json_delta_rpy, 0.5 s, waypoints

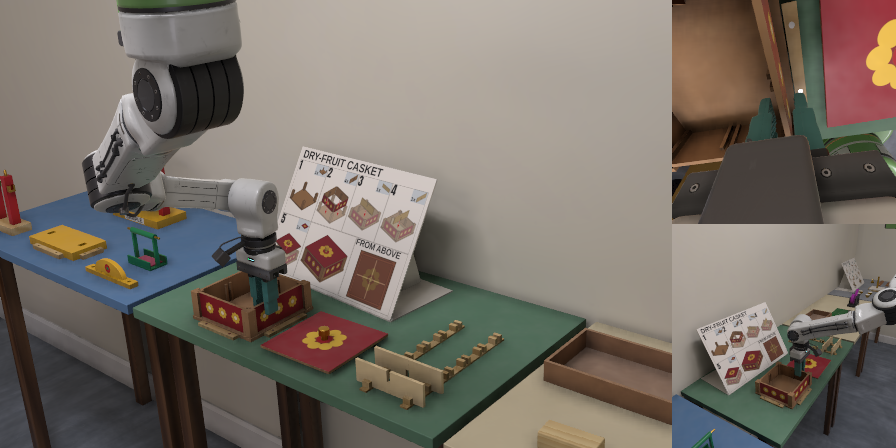R 684 358 56, 0 0 -100, 7 -100 0, 22. Base. Camera -265 -908 810, 63 69 -35, 72 -69 -6

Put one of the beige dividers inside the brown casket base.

{"arm": {"position": {"x": -4.4, "y": -54.9, "z": 53.1}, "rotation": {"roll": 0.0, "pitch": 3.2, "yaw": -10.3}}, "base": {"forward": 0.0, "left": 0.2, "turn_left": 0.0}}
